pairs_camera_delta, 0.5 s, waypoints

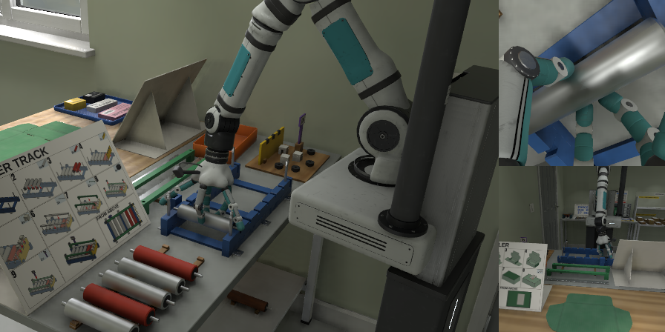R -110 130 1368, -17 96 23, 41 -14 90, 34, tips 0 -25 146, 113 -37 128, 13 22 145, -12 22 145, -113 -36 129. Base. Camera 756, 7 -90 -42

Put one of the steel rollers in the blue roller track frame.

position x=+0 y=+4 z=+2 rotation rx=+0.1 ry=-0.1 rz=+0.0 grip=+1 thumb thumb_x=+0 thumb_y=-1 thumb_z=+0 index index_x=+0 index_y=+0 index_z=+0 middle middle_x=+1 middle_y=+0 middle_z=+0 ring ring_x=-1 ring_y=+0 ring_z=+0 little little_x=-1 little_y=+0 little_z=+0
